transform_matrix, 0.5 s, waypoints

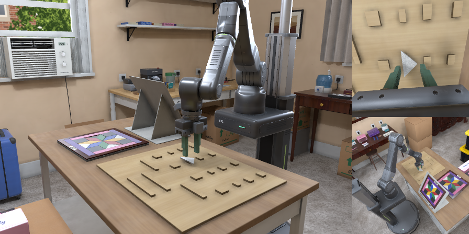R 532 134 50, -1 0 -100, -100 -2 1, 43. Base. Camera 1174 888 428, -59 -77 -25, -80 60 0
matrix: 0.015 -1.000 -0.006 0.532 -1.000 -0.015 0.000 0.134 -0.001 0.006 -1.000 0.050; gripper: 0.043
base: 0.000 0.000 0.000

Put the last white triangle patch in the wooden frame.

matrix: 0.018 -1.000 -0.006 0.533 -1.000 -0.018 0.001 0.133 -0.001 0.006 -1.000 0.030
